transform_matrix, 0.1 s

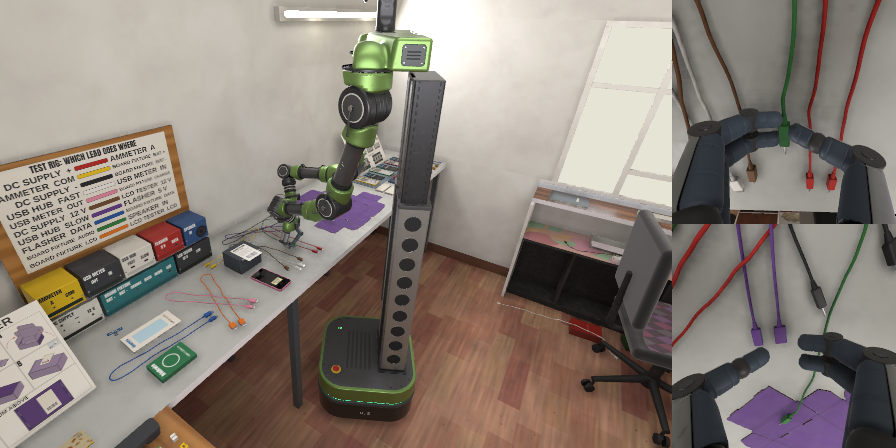R 423 -296 849, 1 -8 -100, 38 -92 8, 28, tips 0 -23 130, 12 22 130, -12 22 131. L 386 -90 815, 0 4 -100, -60 -80 -4, 5, tips 0 12 128, 12 -10 130, -12 -10 131. Base. Camera 85 1298 1757, 6 -86 -50, -100 -8 2
right matrix: 0.926 0.378 0.011 0.423 0.377 -0.923 -0.077 -0.296 -0.019 0.075 -0.997 0.849; gripper: 0.028; thumb: 0.000 -0.023 0.130; index: 0.012 0.022 0.130; middle: -0.012 0.022 0.131
left matrix: 0.799 -0.601 0.002 0.386 -0.601 -0.798 0.044 -0.090 -0.025 -0.037 -0.999 0.815; gripper: 0.005; thumb: 0.000 0.012 0.128; index: 0.012 -0.010 0.130; middle: -0.012 -0.010 0.131
base: 0.000 0.000 0.000

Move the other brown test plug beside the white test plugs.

right matrix: 0.926 0.378 0.011 0.423 0.377 -0.923 -0.076 -0.297 -0.019 0.075 -0.997 0.849; index: 0.012 0.021 0.130
left matrix: 0.800 -0.600 0.007 0.382 -0.600 -0.799 0.042 -0.089 -0.020 -0.038 -0.999 0.799; gripper: 0.000; thumb: 0.000 0.008 0.126; index: 0.012 -0.006 0.128; middle: -0.012 -0.006 0.129
